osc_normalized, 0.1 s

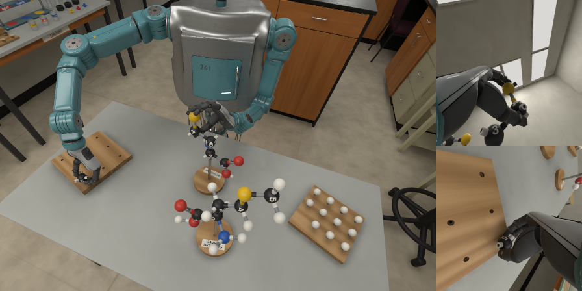R 561 -431 55, 30 -49 -82, 22 87 -44, 29, tips 14 25 125, 24 69 125, 6 68 125. L 463 -25 291, 70 -71 -1, -1 1 -100, 84, tips 15 2 125, 25 -97 126, 5 -97 125. Base. Camera 951 66 779, -64 -3 -77, -10 99 5

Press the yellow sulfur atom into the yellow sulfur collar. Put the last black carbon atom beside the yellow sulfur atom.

[0.000, 0.000, 0.000, 0.000, 0.000, 0.000, 0.71, 0.000, 0.000, 0.000, 0.000, 0.000, 0.000, 0.000, 0.000, 0.000, 0.000, 0.000, 0.000, 0.000, 0.000, 0.000, -0.45, 0.000, 0.000, 0.000, -0.003, -0.001, -0.006, 0.000, 0.000, 0.000, 0.000, 0.000, 0.000]
